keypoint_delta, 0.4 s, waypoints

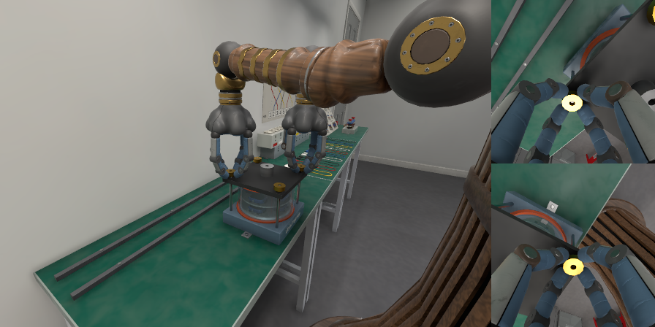R 170 232 629, 1 100 0, 66 -1 -75, 26, tips 0 -22 180, 23 0 180, 0 23 181, -22 0 180. L -39 231 584, 0 100 -1, 61 1 79, 26, tips 0 22 180, 24 0 180, 0 -24 181, -22 0 180. Camera 1205, 0 34 94, 100 -1 0

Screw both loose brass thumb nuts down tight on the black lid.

R501501500511499487489499511t500508494i489500492m500488491r512500492 L500501500491500487510500512t500493494i490499493m500511493r508500494
